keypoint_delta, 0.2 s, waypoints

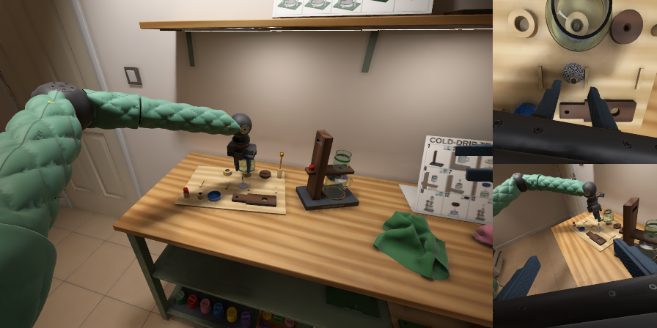R 407 201 339, -80 28 52, 56 7 82, 110. L -16 496 780, 4 99 10, 94 0 -33, 41. Camera 601, 0 52 86, 100 0 0

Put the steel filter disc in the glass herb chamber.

R500500500500500500500500500 L499524501
